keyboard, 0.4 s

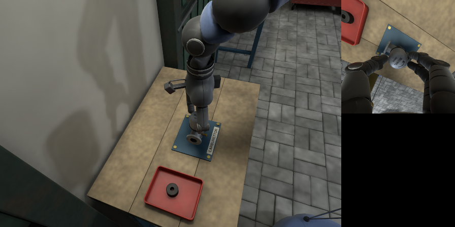R 44 491 365, 1 100 1, -9 -1 100, 52, tips 0 -38 176, 15 36 177, -15 36 178. Camera 599, -6 79 61, 100 8 0

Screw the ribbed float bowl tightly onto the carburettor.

> w1 q14
